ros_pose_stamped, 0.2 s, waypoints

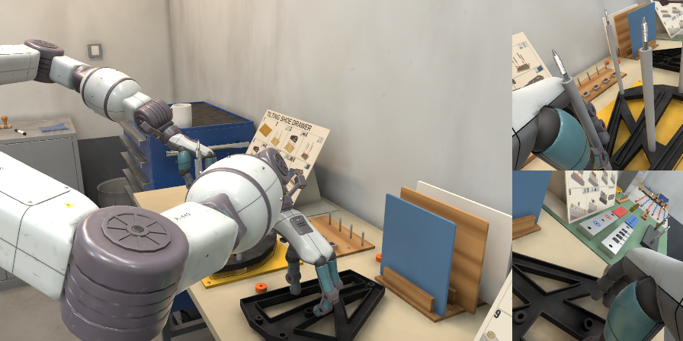R 734 -333 59, 0 0 -100, 21 -98 0, 56, tips 21 20 153, 34 96 155, 9 97 155. L 677 162 123, -4 -30 -95, -91 41 -9, 4, tips 21 -45 153, 34 -69 155, 8 -69 155. Base. Camera 330 -981 547, 40 87 -30, 91 -42 -1
right_pose: {position: {x: 0.7337, y: -0.3332, z: 0.0587}, orientation: {x: 0.995, y: 0.104, z: 0.000, w: 0.001}}
right_gripper: {position: 0.0559}
right_thumb: {thumb_x: 0.0211, thumb_y: 0.0200, thumb_z: 0.1534}
right_index: {index_x: 0.0340, index_y: 0.0962, index_z: 0.1551}
right_middle: {middle_x: 0.0089, middle_y: 0.0966, middle_z: 0.1548}
left_pose: {position: {x: 0.6773, y: 0.1617, z: 0.1231}, orientation: {x: 0.530, y: -0.835, z: 0.115, w: 0.098}}
left_gripper: {position: 0.0044}
left_thumb: {thumb_x: 0.0211, thumb_y: -0.0445, thumb_z: 0.1531}
left_index: {index_x: 0.0339, index_y: -0.0692, index_z: 0.1547}
left_middle: {middle_x: 0.0085, middle_y: -0.0693, middle_z: 0.1547}
base: {forward: 0.0000, left: 0.0000, turn_left: 0.000}

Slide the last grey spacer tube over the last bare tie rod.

right_gripper: {position: 0.0562}
right_thumb: {thumb_x: 0.0214, thumb_y: 0.0201, thumb_z: 0.1533}
right_index: {index_x: 0.0339, index_y: 0.0962, index_z: 0.1550}
right_middle: {middle_x: 0.0089, middle_y: 0.0966, middle_z: 0.1547}
left_gripper: {position: 0.0068}
left_thumb: {thumb_x: 0.0211, thumb_y: -0.0435, thumb_z: 0.1531}
left_index: {index_x: 0.0339, index_y: -0.0709, index_z: 0.1547}
left_middle: {middle_x: 0.0085, middle_y: -0.0713, middle_z: 0.1547}
